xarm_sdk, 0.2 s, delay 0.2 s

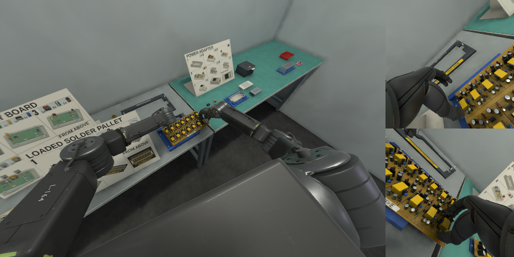R 560 -298 847, 1 1 -100, 98 20 1, 36, tips 14 12 105, 21 58 105, 4 65 104, -9 36 47, -19 36 42. L 583 -60 892, 0 0 -100, -98 -21 0, 61, tips 13 -2 105, 20 -76 106, 5 -76 105, -8 -34 55, -18 -33 50. Base. Camera 121 -31 1497, 52 -22 -83, -40 -92 0
right.set_servo_cartesian([560.2, -298.2, 846.9, 179.4, -0.4, 101.7])
right.set_gripper_position(384)
right.move_thumb(13.5, 12.4, 104.6)
right.move_index(21.2, 58.1, 105.3)
right.move_middle(4.1, 64.5, 104.4)
right.move_ring(-8.9, 36.1, 46.7)
right.move_little(-18.6, 35.6, 42.4)
left.set_servo_cartesian([583.5, -60.1, 892.1, 179.9, 0.2, -77.9])
left.set_gripper_position(643)
left.move_thumb(12.9, -2.4, 104.7)
left.move_index(20.0, -75.7, 105.8)
left.move_middle(5.2, -76.2, 105.4)
left.move_ring(-8.2, -34.1, 55.0)
left.move_little(-18.0, -33.2, 50.4)
base.move(0.0, 0.0, 0.0)

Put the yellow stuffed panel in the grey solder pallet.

right.set_servo_cartesian([559.6, -298.0, 839.0, 179.5, -0.4, 101.5])
right.set_gripper_position(226)
right.move_thumb(14.8, 45.4, 94.6)
right.move_index(17.2, 36.2, 98.3)
right.move_middle(5.2, 54.8, 101.1)
right.move_ring(-8.7, 35.9, 46.6)
right.move_little(-18.2, 35.6, 42.4)
left.set_servo_cartesian([583.7, -59.5, 887.7, 180.0, 0.1, -77.9])
left.set_gripper_position(638)
left.move_thumb(13.0, -3.2, 104.7)
left.move_index(20.0, -75.1, 105.8)
left.move_middle(5.2, -76.4, 105.4)
left.move_little(-17.8, -33.2, 50.5)
base.move(0.0, 0.1, 0.0)
